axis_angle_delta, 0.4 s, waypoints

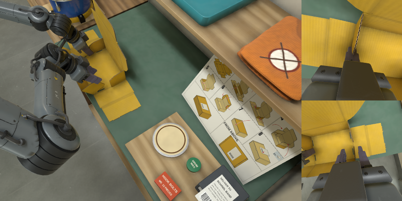R 378 -87 915, 53 -5 -84, -9 -100 0, 40. L 437 129 819, 34 -3 -94, -7 -100 0, 2. Base. Camera 264 -652 1638, 28 41 -87, 83 -56 -1

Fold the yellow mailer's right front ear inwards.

right position: 0.7 -0.2 -5.0; rotation: -0.12 0.24 0.96 0.3
left position: -0.1 0.1 -0.9; rotation: 0.29 0.69 0.66 0.2; gripper: 0.0
base: 0.0 0.0 0.0
